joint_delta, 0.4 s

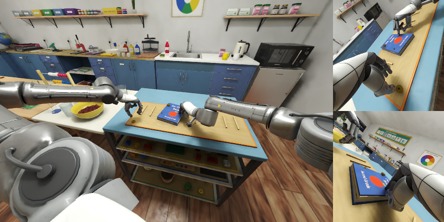R joints 96 8 -92 62 -140 6 -116, 632 348 40, 23 50 -83, 35 76 55, 0, tips 22 48 87, 18 56 136, 6 47 81, -11 36 72. L joints 103 129 -120 132 82 -37 13, 422 547 69, 1 1 -100, -98 19 -1, 33, tips 15 -26 134, 26 -76 135, 7 -75 136, -11 -43 71. Torso joints 575. Base. Camera 120 57 489, 63 50 -59, 62 -78 0

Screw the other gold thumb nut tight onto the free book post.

R500493489490502495503500t500500500i501495499m500500500r500500500 L490527510506521492473501t500500500i500500500r500500500 B500500500
